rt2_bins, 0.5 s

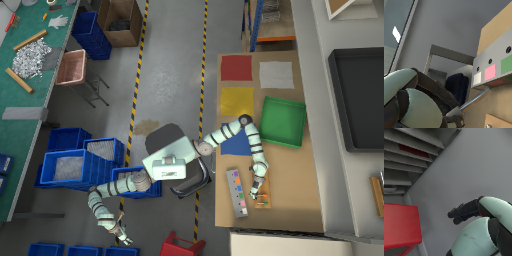R 378 -423 197, 0 0 -100, 100 0 0, 81, tips 13 -10 103, 18 89 104, 3 90 105. L 556 350 98, 52 -7 -85, -40 86 -32, 9, tips 13 -29 104, 18 -50 105, 3 -51 105. Base. Camera 565 115 1592, -38 7 -92, 47 87 -13

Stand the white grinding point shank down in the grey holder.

0 128 128 128 128 128 128 0 128 128 128 128 128 128 128 128 128 134 103 132 148 84 92 255 128 128 128 128 128 128 128 128 128 128 128 128
